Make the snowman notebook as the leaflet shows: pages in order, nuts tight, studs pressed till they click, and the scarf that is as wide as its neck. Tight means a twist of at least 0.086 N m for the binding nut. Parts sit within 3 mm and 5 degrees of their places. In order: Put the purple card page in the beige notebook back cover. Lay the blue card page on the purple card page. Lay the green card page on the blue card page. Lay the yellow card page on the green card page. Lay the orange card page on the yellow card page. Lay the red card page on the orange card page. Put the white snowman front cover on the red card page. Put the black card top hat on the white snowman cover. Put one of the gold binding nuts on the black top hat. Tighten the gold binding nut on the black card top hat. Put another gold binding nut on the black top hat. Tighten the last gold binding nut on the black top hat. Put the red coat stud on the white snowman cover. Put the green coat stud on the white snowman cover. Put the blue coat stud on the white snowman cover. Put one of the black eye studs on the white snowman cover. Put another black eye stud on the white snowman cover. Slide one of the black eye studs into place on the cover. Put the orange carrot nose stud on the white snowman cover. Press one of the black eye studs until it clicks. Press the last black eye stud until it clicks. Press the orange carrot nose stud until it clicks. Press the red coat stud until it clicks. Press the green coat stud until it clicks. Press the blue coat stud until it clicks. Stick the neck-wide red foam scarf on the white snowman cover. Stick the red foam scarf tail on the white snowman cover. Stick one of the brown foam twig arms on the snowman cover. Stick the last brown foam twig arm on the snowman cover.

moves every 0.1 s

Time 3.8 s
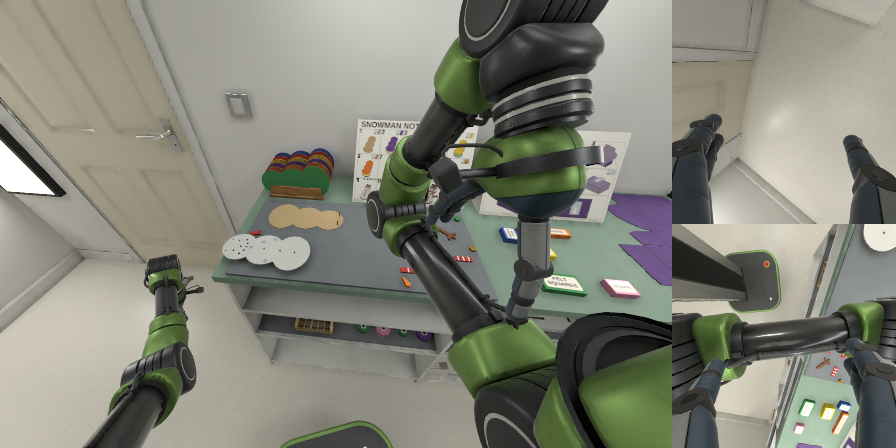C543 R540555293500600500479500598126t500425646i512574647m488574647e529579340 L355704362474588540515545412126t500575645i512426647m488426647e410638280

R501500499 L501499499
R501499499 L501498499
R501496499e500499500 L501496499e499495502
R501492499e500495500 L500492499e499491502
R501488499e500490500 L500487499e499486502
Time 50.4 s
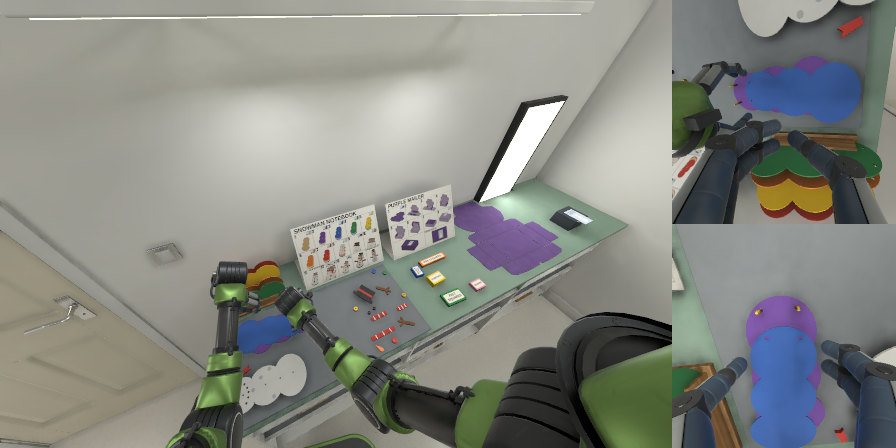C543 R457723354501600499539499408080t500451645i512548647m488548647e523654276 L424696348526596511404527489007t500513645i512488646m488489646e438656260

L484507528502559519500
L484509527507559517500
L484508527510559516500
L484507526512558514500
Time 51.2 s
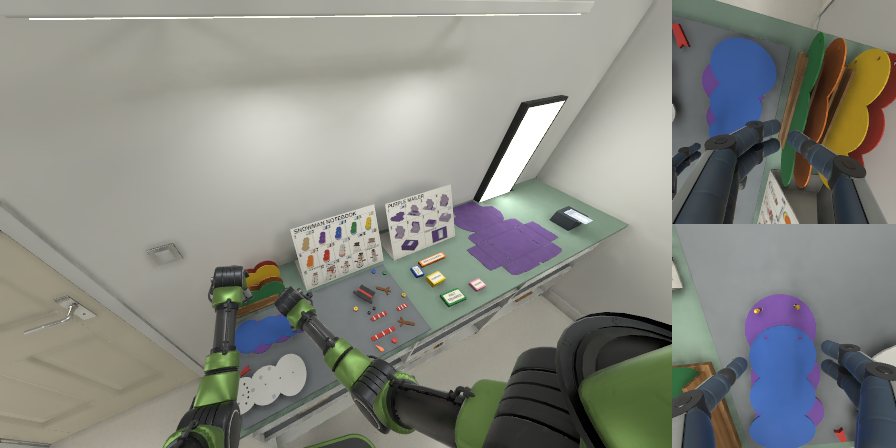C543 R456723354500600499539499408080t500451645i512548647m488548647e523654276 L413699364504599510450493586007t500513646i512488646m488489646e436656259

hold
L500499501
hold
hold
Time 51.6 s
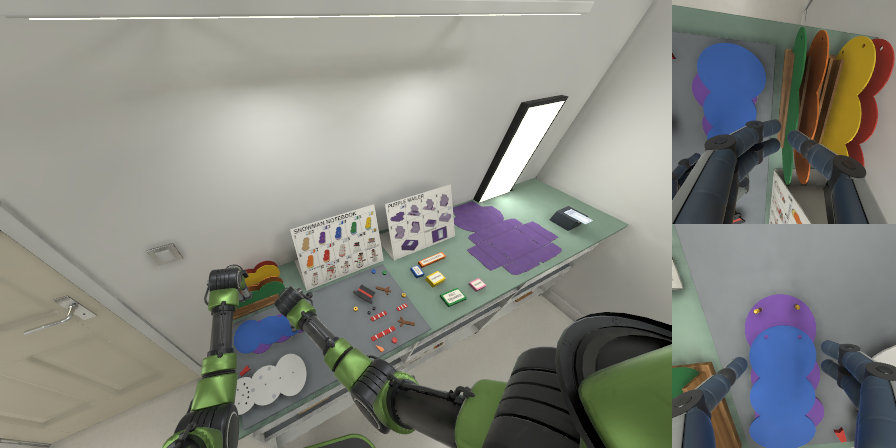C543 R456723354500600499539499408080t500451645i512548647m488548647e523654276 L413699365504599513457490590007t500513646i512488646m488489646e436656258

hold
hold
hold
L502499498
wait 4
R496500498500501500500
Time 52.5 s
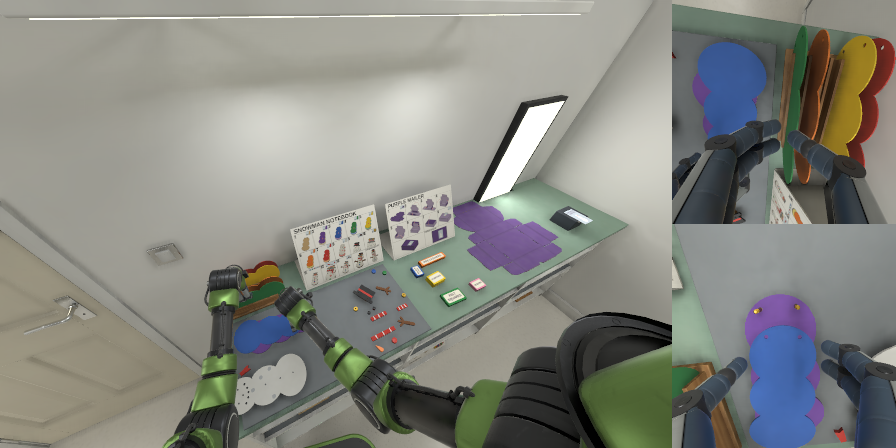C543 R456723354500600499539499408080t500451645i512548647m488548647e523654276 L413699365504599513457490590007t500513646i512488646m488489646e436656258

R491502496500502500500
R482506492501504500500
R474509489501506501500
R470513488501507501500
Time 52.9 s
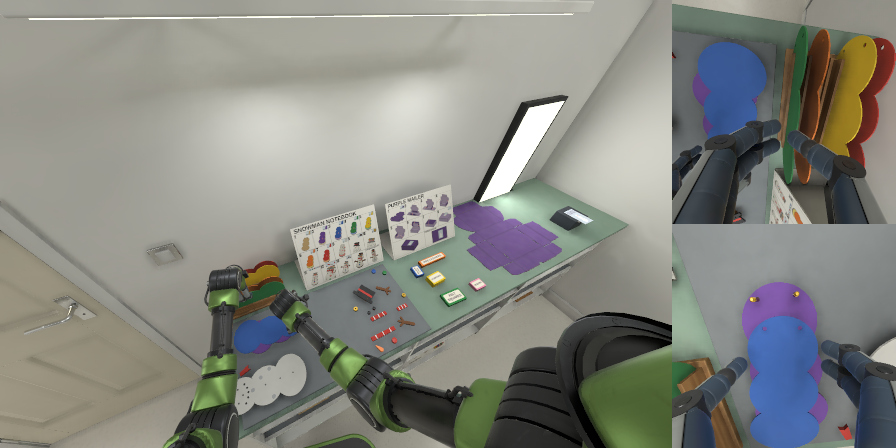C543 R452725352500600500536500407080t500451645i512548647m488548647e520653277 L413699365504599513457490590007t500513646i512488646m488489646e436656257

R471515488501506501500
R478517491501505500500
R486518494500503500500
R493515497
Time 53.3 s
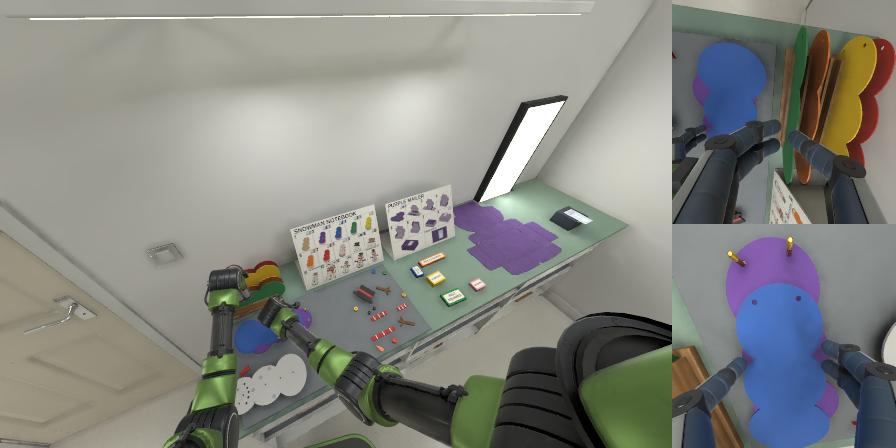C543 R444730349500600500531500405080t500451645i512548647m488548647e514649279 L413699365504599513457490590007t500513646i512488646m488489646e436656258

R498511498
R501507499
R501503499
hold
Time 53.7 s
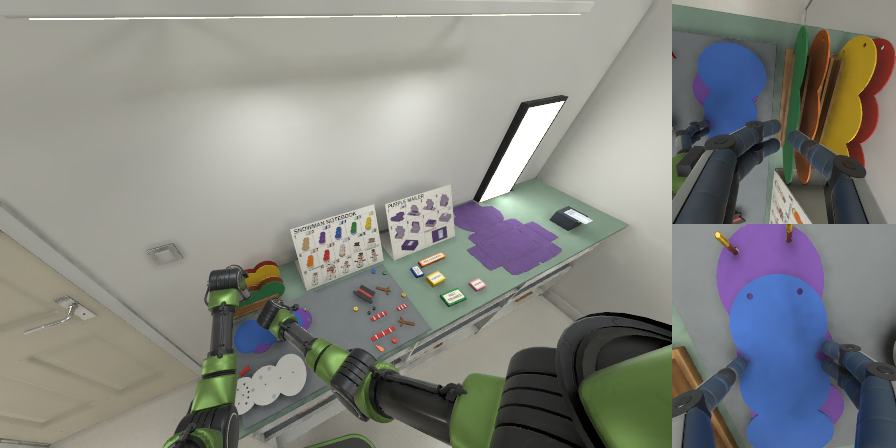C543 R443733349500600500530500405081t500451645i512548647m488548647e512648280 L413699365504599513457490590007t500513646i512488646m488489646e436656258

Rt500505500i500496500m500496500
Rt500511500i500489500m500489500
Rt500507500i500495500m500495500
Rt500513499i500489500m500489500
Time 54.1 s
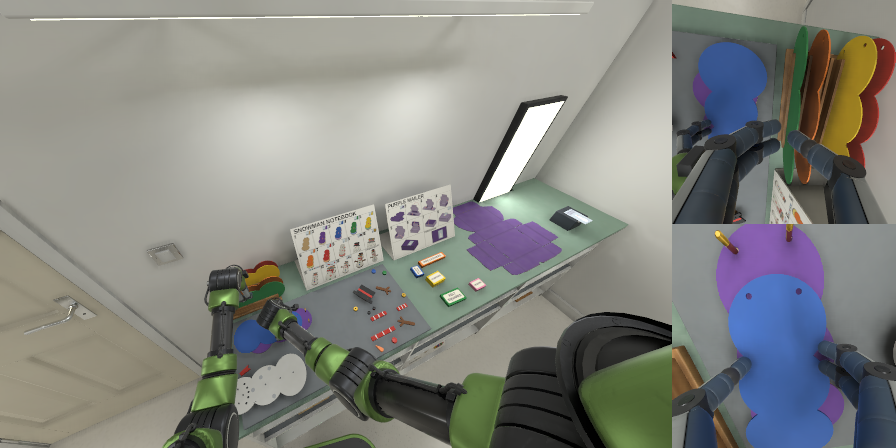C543 R443733349500600500530500405071t500456645i512544646m488545646e511648281 L413699365504599513457490590007t500513646i512488646m488489646e436656258

Rt500518498i500486499m500485499
Rt500516498
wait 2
R502499499
R503494499501499500500
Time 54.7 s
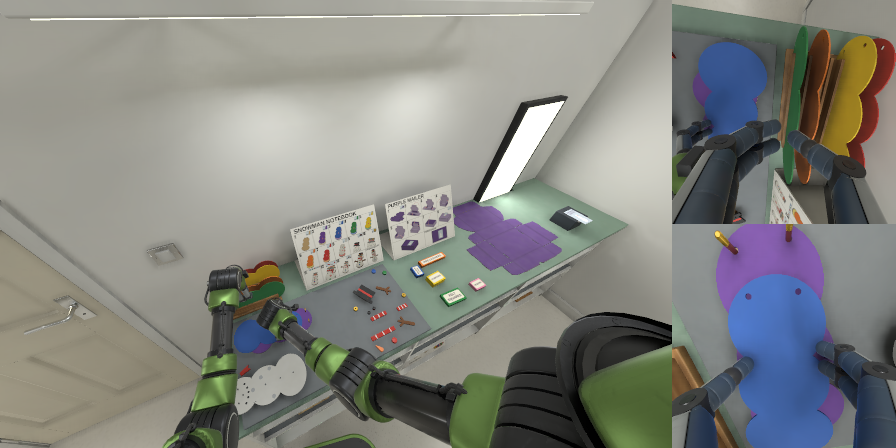C543 R443733349500600500530500405068t500458645i512542646m488544647e511648281 L413699365504599513457490590007t500513646i512488646m488489646e436656258

R505486499501496500500
R507477499501493501500
R514474501500492501500
R520477503500492501500
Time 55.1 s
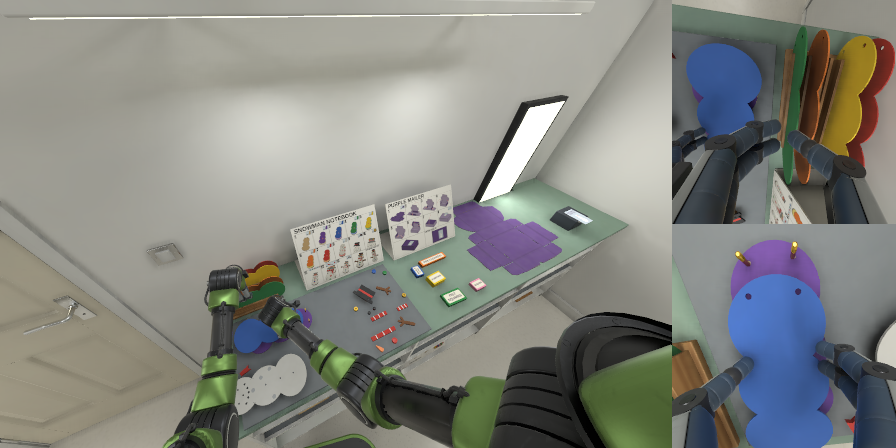C543 R445727349500600500536500407068t500458645i512542646m488544647e516651278 L413699365504599513457490590007t500513646i512488646m488489646e436656257

R524486506
R523495508
R519501507
R513503505
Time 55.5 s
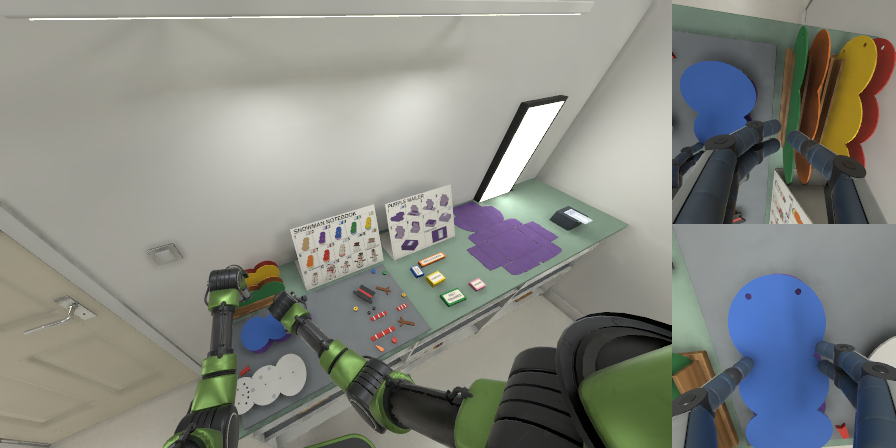C543 R452725352499600500540501408068t500458645i512542646m488544647e521653276 L413699365504599513457490590007t500513646i512488646m488489646e436656258

hold
hold
L501499499
hold
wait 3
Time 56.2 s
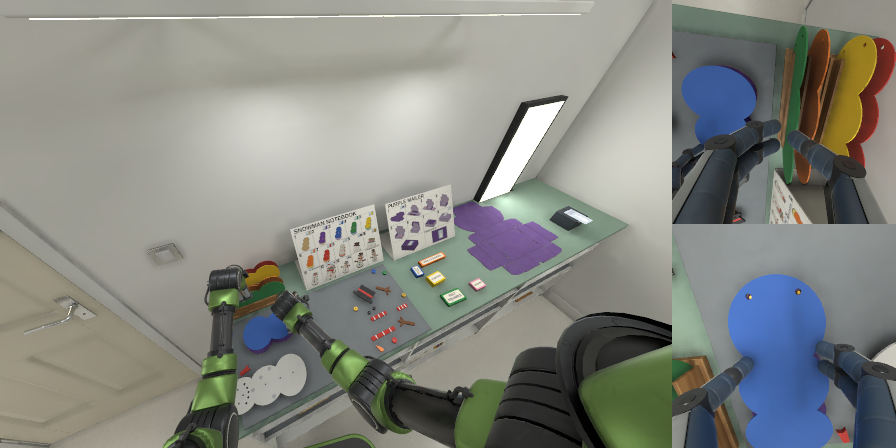C543 R453725352499600500540500408068t500458645i512542646m488544647e522654276 L413699365504599513457490590007t500513646i512488646m488489646e436656258

hold
R501500498
R501501498
R501502498
R501503499
hold
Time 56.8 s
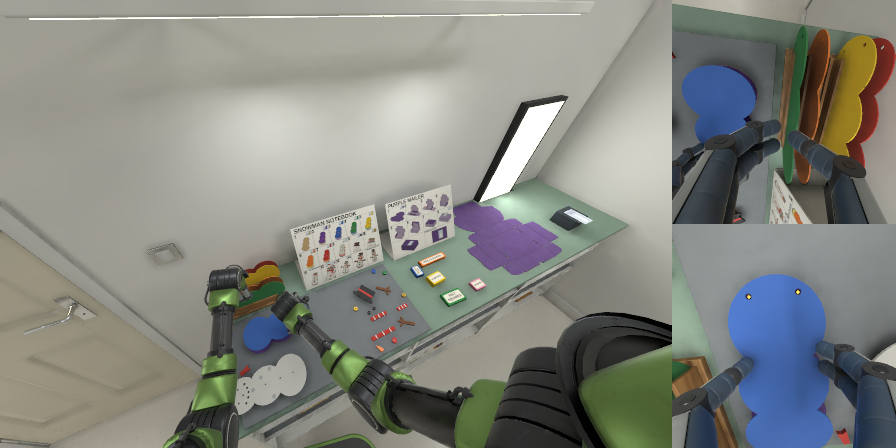C543 R453726352499600500540501408068t500458645i512542646m488544647e522654276 L413699365504599513457490590007t500513646i512488646m488489646e436656258

hold
R501500499
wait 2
R501502499
R500504499
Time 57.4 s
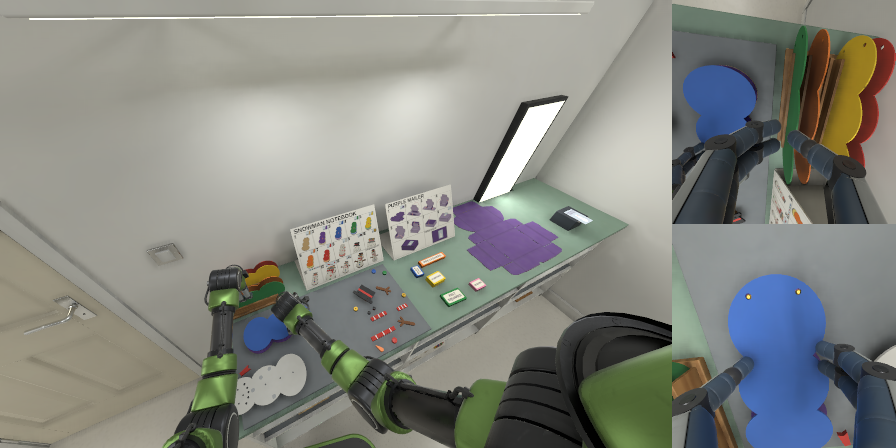C543 R453727352499600500540501408068t500458645i512542646m488544647e522654276 L413699365504599513457490590007t500513646i512488646m488489646e436656258

R500506499
R500506499
R501505498
hold
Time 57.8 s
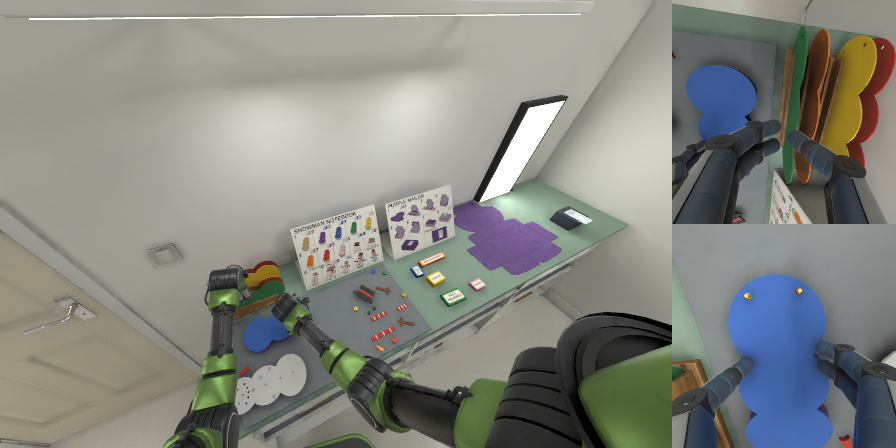C543 R453729352500600500540500408068t500458645i512542646m488544647e521653277 L413699365504599513457490590007t500513646i512488646m488489646e436656258

hold
hold
hold
R501502500t500523496i500482498m500479498 L499502503498501499500
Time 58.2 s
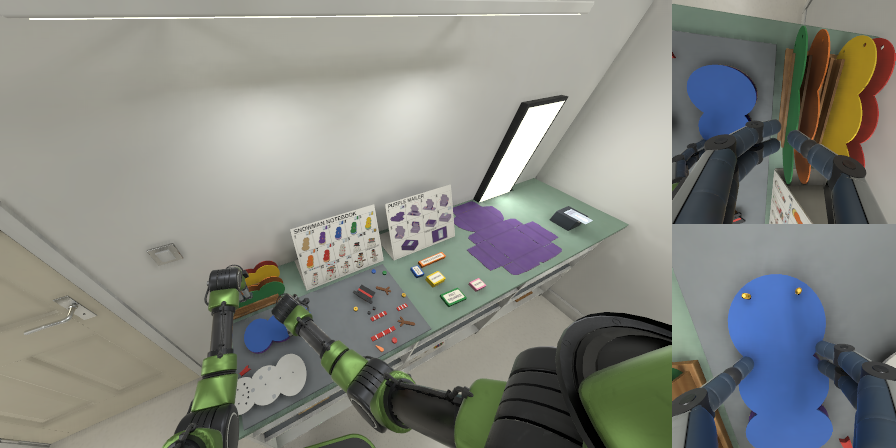C543 R453729352499600500540501408068t500458645i512542646m488544647e521653277 L413699365504599513457490590007t500513646i512488646m488489646e436656258

R501505500t500525495i500480497m500478497 L498506507496501498500
R501508500 L496512512494501497500
R501509500 L495518514493501497500
Rt500518497i500486498m500484498 L495521512494501497500
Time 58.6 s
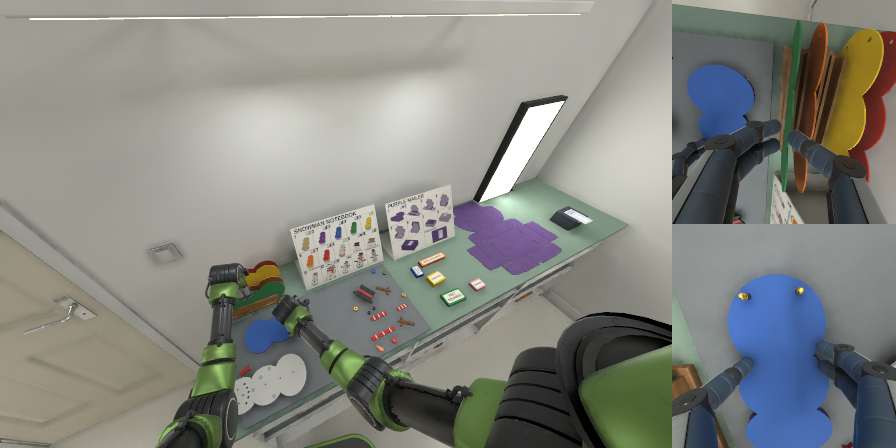C543 R453732352499600500540500408068t500458645i512542646m488544647e521653277 L412703369507600507458497591007t500513646i512488646m488489646e434654263

Rt500504500i500497500m500495500 L497521507
Rt500494500i500505500m500503500 L499516503
Rt500492500i500506500m500504500 L501511500t500495500i500503500m500504500
R501497498t500491500i500507500m500505500 Li500504500
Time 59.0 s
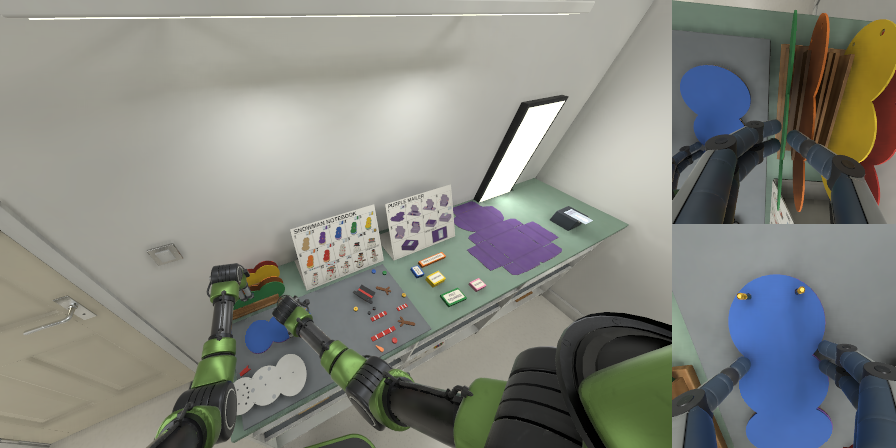C543 R453732352499600500540501408076t500453645i512546647m488547647e520653277 L411709370508600504459500591003t500511646i512489646m488491647e433652267

R501494499t500496500i500503500m500503500 Lt500494500i500504500m500505500
R501484499m500501500 Lt500498500i500504500m500505500
R504475501500501500500 Lt500500499i500505500m500499500
R513468505500503500500 Lt500493497i500503499m500504498
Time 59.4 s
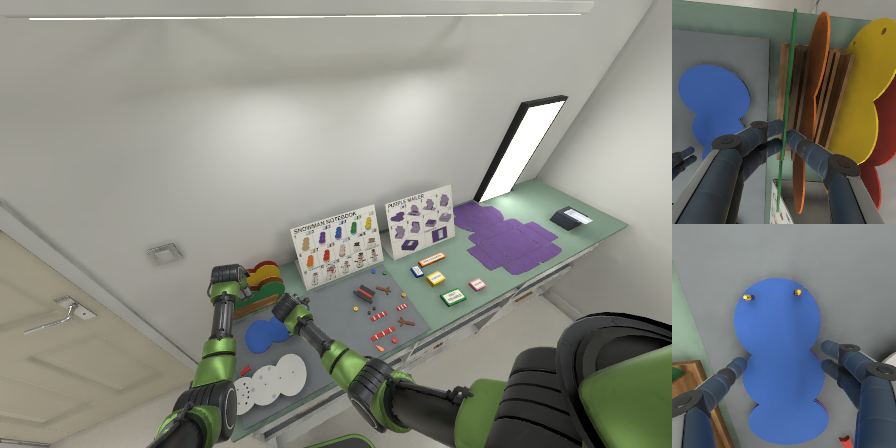C543 R453727352499600500539501408081t500451645i512548647m488548647e521653277 L411709370508600504459499591000t500509646i512493647m488492647e433652267

R525468511500506500500 Lt500483491i500509495m500511494
R542472519500509500500 Lt500476486i500515491m500518491
R555478525500512499500 Lt500476485i500518490m500519490
R563484528500514499500 Lt500477487
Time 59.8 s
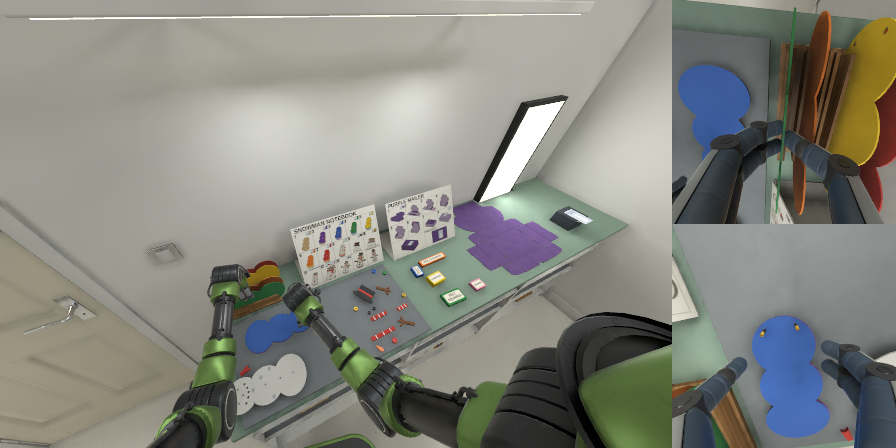C543 R466719358499600500530501405081t500451645i512548647m488548647e527655275 L411709370508600504459499591000t500506644i512493646m488493646e433652267

R562487527500514499500 Lm500519490
R552490522500511500500
R538493516500508500500
R523496509
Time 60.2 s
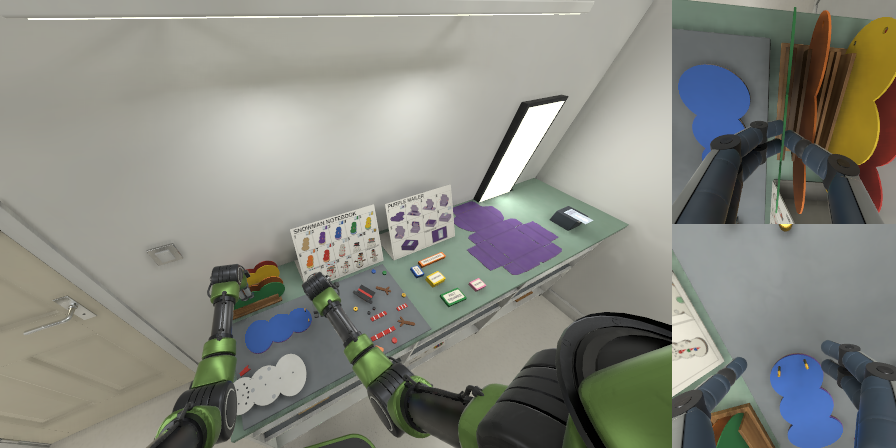C543 R481716365499600500519500402081t500451645i512548647m488548647e532657275 L411709370508600504459499591000t500506644i512493646m488493646e433652267

L500499499
hold
hold
hold
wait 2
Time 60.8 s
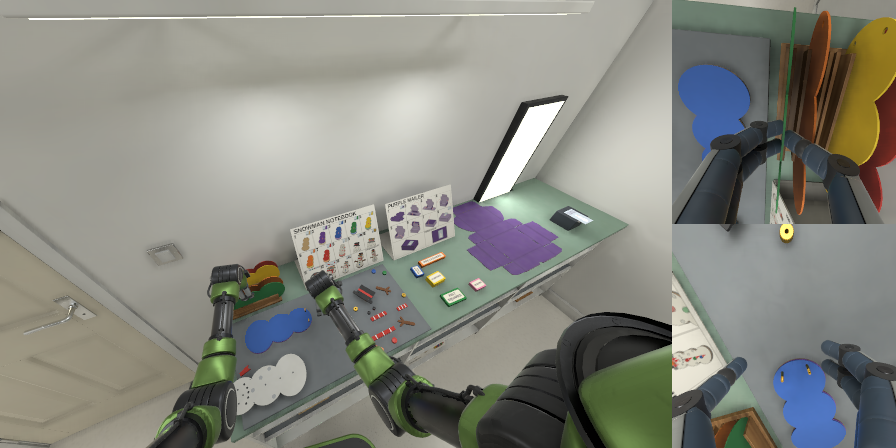C543 R483716366500600500518500402081t500451645i512548647m488548647e533657275 L411709370508600504459499591000t500506644i512493646m488493646e433652267

L501493499
L501487499
L501474498
L501463497
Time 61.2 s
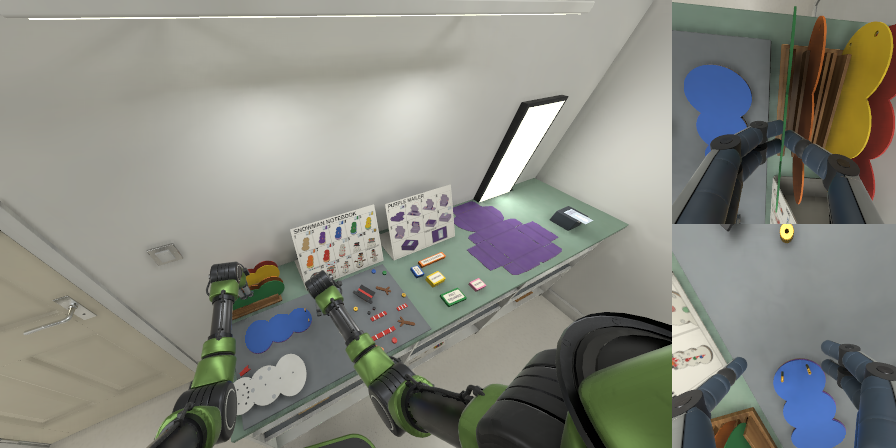C543 R483716366500600500518500402081t500451645i512548647m488548647e533657275 L411705370508600504459499591000t500506644i512493646m488493646e433652267

L503449494
L504440491
L507433485498499500500
L510431480496498499500
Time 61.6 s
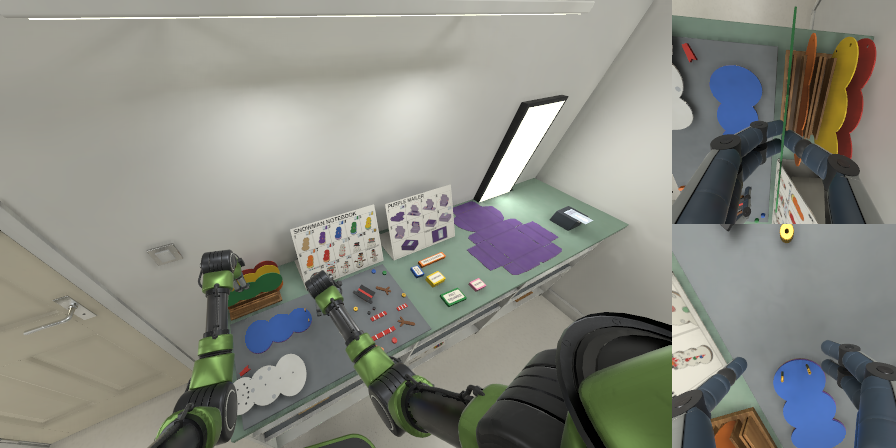C543 R483716366500600500518500402081t500451645i512548647m488548647e533657275 L412687367508600504458500591000t500506644i512493646m488493646e433652266

L514443475489492495500
L516460472483485491500
L518481471477476487500
L518497472474468484500
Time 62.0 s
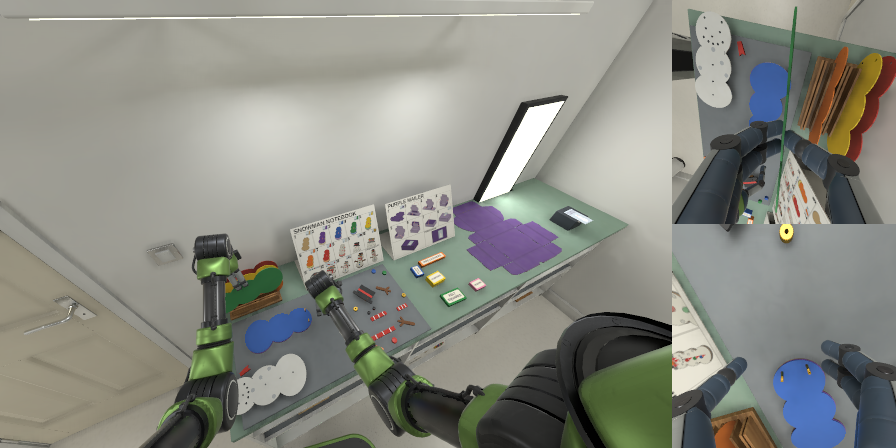C543 R483716366500600500518500402081t500451645i512548647m488548647e533657275 L417675359518598490445518582000t500506644i512493646m488493646e433650271

L517507473474462481500
L516512474477458480500t500479488m500520490
L514515475482455479500
L513516476486454480500
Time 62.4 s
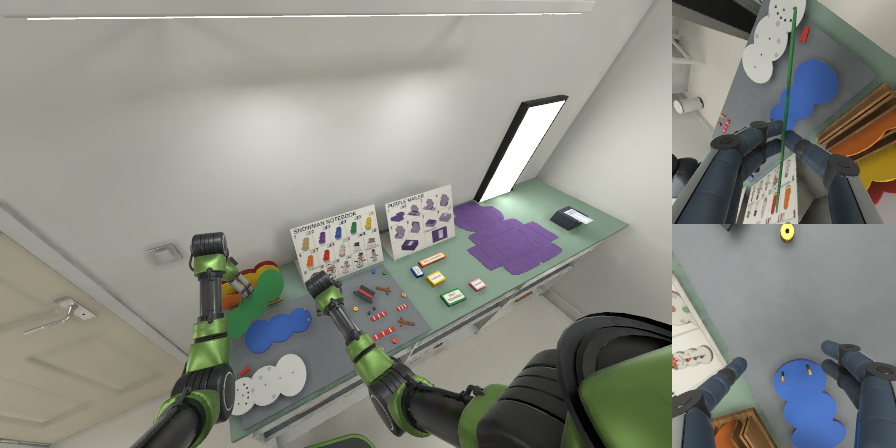C543 R483716366500600500518500402081t500451645i512548647m488548647e533657275 L423679351545587482424548544000t500506644i512493646m488493646e431648273

L513518477490453480500
L512519478493452481500
L512520480496451482500
L511521482498450484500
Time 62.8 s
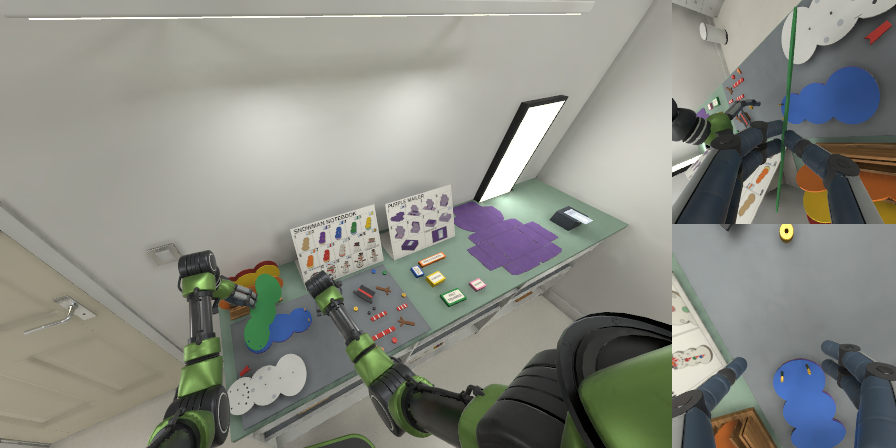C543 R483716366500600500518500402081t500451645i512548647m488548647e533657275 L427684345566575506425566500000t500506644i512493646m488493646e430653264

L511522484500450486500
L511522485502449487500
L511523486504449489500
L511523487505448491500
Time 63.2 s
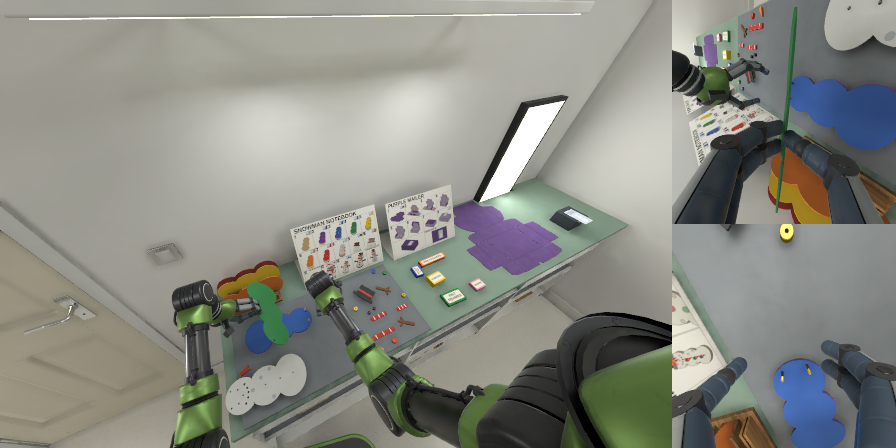C543 R483716366500600500518500402081t500451645i512548647m488548647e533657275 L430692342562566543444575465000t500506644i512493646m488493646e434659247

L511523489505448493500
L511523490505448494500i500519490
L511523492505448496500
L510524493504449497500
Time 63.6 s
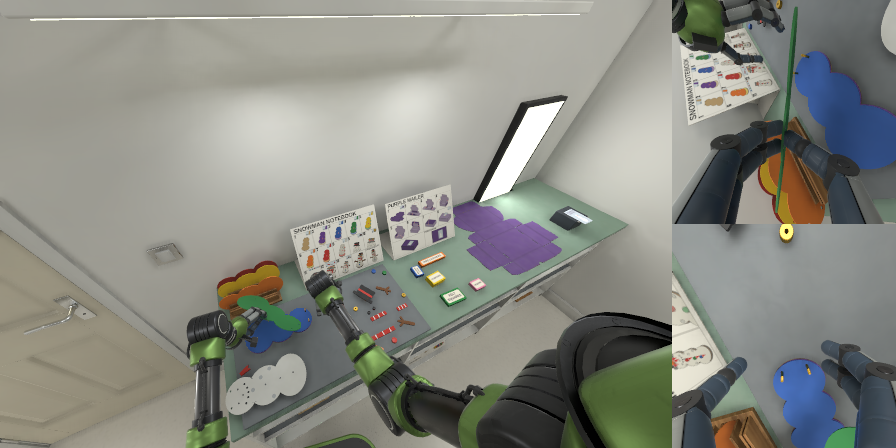C543 R483716366500600500518500402081t500451645i512548647m488548647e533657276 L433699340532560573475580445000t500506644i512493646m488493646e441662228

L510524494504450498500
L509523495503451498500
L509522496503452499500
L508521497502455499500
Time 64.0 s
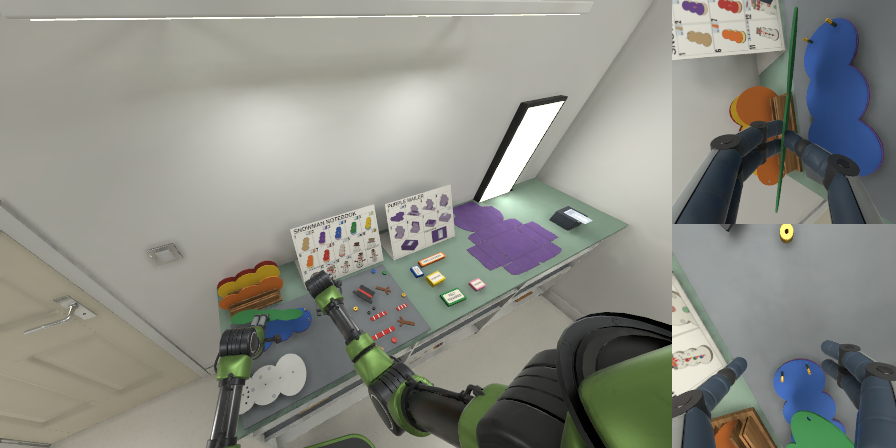C543 R483716366500600500518500402081t500451645i512548647m488548647e533657276 L434707340491558581506582442000t500506644i512493646m488493646e443662218

L507517498502464500500
L505512498501473500500
L503507498
hold
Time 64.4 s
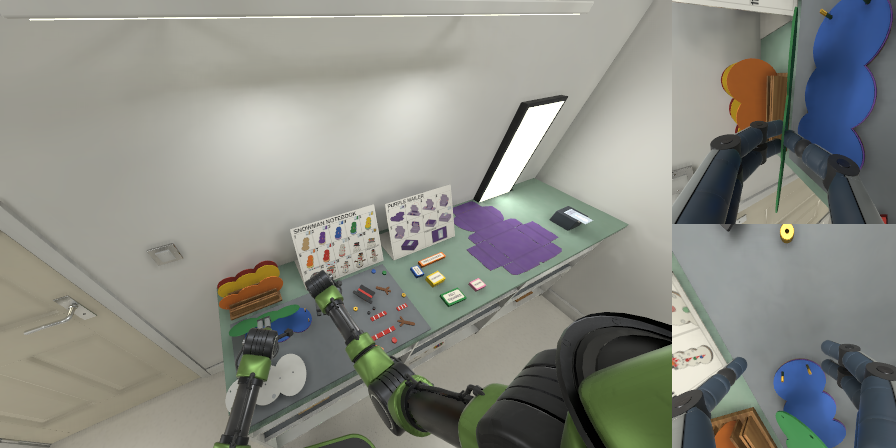C543 R482716366500600500518500402081t500451645i512548647m488548647e533657276 L435711339469557576522582447000t500506644i512493646m488493646e441662220

hold
hold
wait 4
L500499500
Lt500480489m500520489
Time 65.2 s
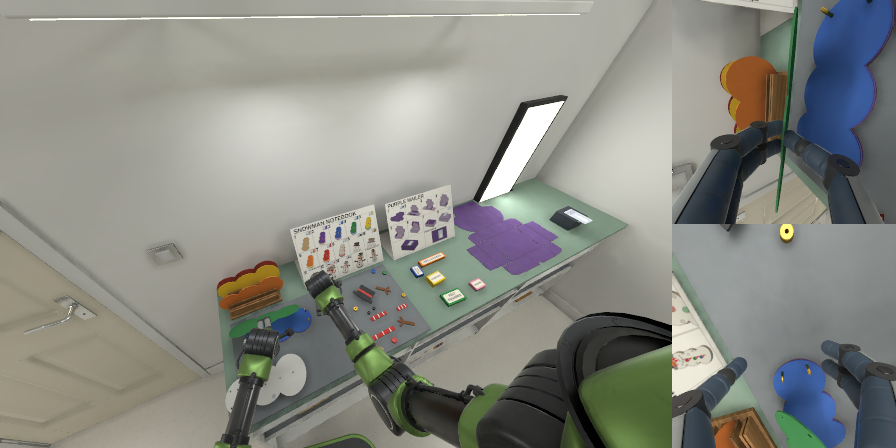C543 R483716366500600500518500402081t500451645i512548647m488548647e533657276 L435711339468557576522582447000t500506644i512493646m488493646e441662220

hold
hold
L500503499500499500500
L500508498
L501516497
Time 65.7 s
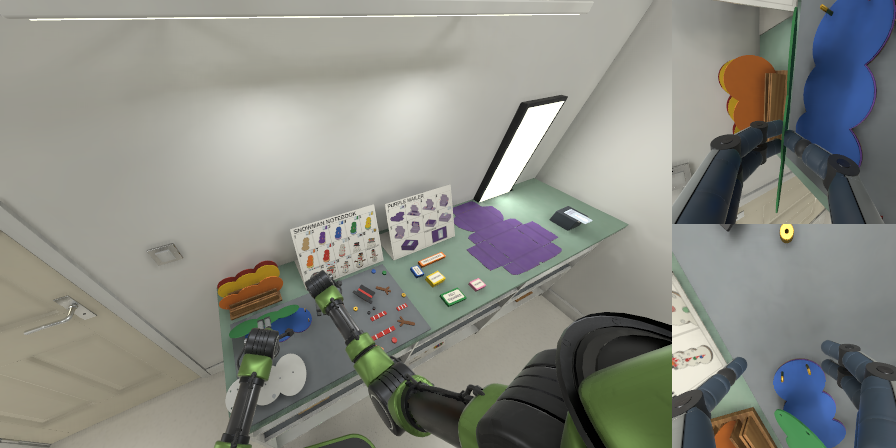C543 R483716366500600500518500402081t500451645i512548647m488548647e533657276 L435712339467557575523582448000t500506644i512493646m488493646e442662220

L502522495500499500500
L503527491
L505530488
L505531486
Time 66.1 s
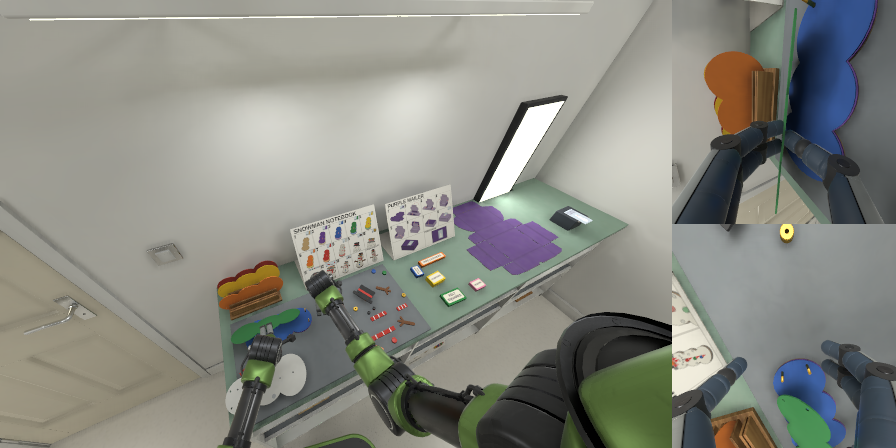C543 R483716366500600500518500402081t500451645i512548647m488548647e533657276 L436721337467557575523582448000t500506645i512493646m488493646e441662219

L506529487
L505524489
L504518492t500484492i500514493m500515493
L502511495t500494497i500505498m500505498
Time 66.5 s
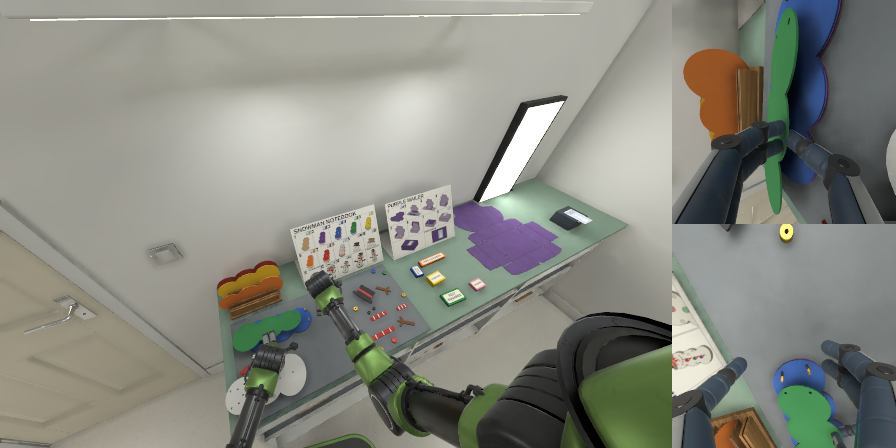C543 R483716366500600500518500402081t500451645i512548647m488548647e533657276 L437728334467557575523582448000t500508646i512494645m488494646e441662218

Lt500500499i500499500m500499500
Lt500501499i500497500m500497500
Lt500501499i500496500m500496500
Lt500502499i500495500m500495500
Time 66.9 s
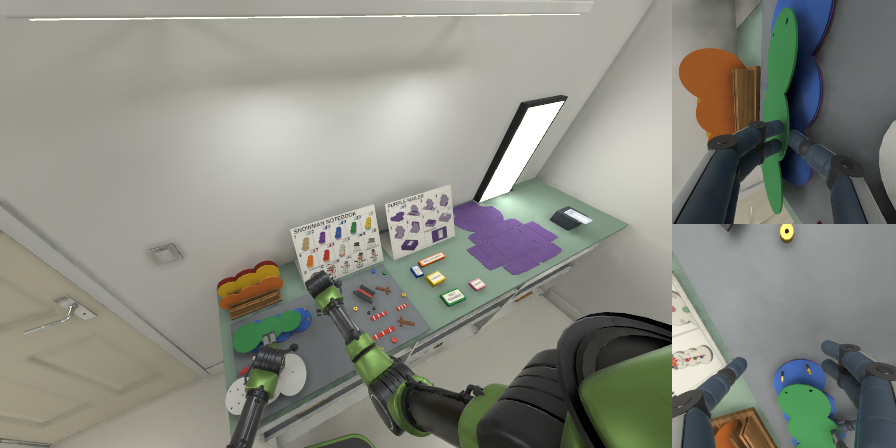C543 R482716366500600500518500402081t500451645i512548647m488548647e533657276 L437729334467557575523582448003t500511645i512491645m488491646e441662218

Lt500505500i500494501m500494501
Li500496501m500496501
hold
L501499498497500499500
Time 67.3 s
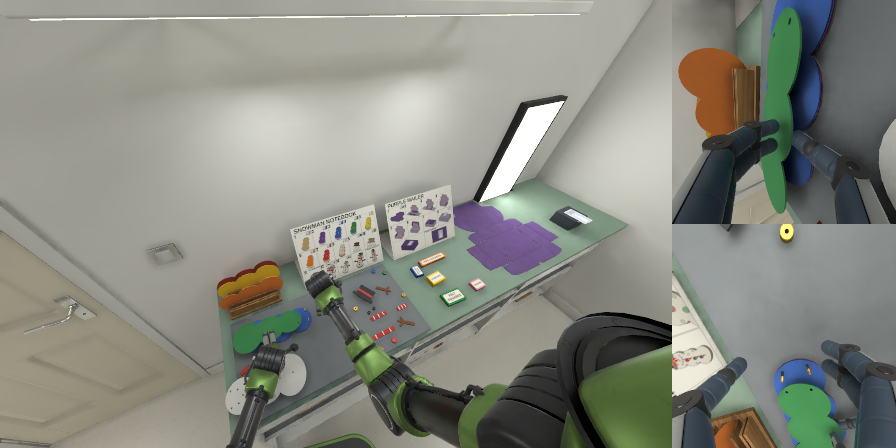C543 R483716366500600500518500402081t500451645i512548647m488548647e533657276 L437729334467557575523582448012t500516645i512486646m488486647e441662218

L502499495494500497500
L505497489489500495500i500499500
L507494484485501493500
L508485481485504494500
